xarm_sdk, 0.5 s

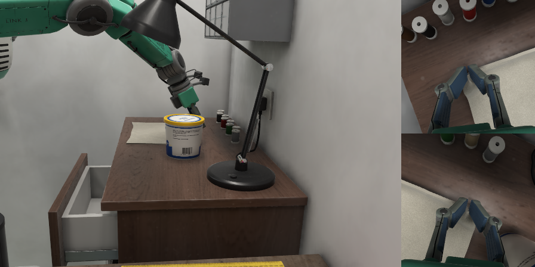R 683 67 909, 47 6 -88, 13 -99 1, 6. L 696 283 910, 47 -11 -88, -23 -97 0, 4. Camera 472 -1050 1186, 18 95 -26, 98 -18 4
right.set_servo_cartesian([683.0, 66.7, 908.5, 179.7, -28.6, 7.7])
right.set_gripper_position(41)
left.set_servo_cartesian([695.8, 282.6, 910.4, -179.9, -28.9, -13.3])
left.set_gripper_position(27)

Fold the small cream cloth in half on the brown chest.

right.set_servo_cartesian([637.6, 69.4, 933.6, 179.9, -32.3, 2.5])
right.set_gripper_position(52)
left.set_servo_cartesian([650.4, 285.2, 935.6, -180.2, -32.4, -13.6])
left.set_gripper_position(6)
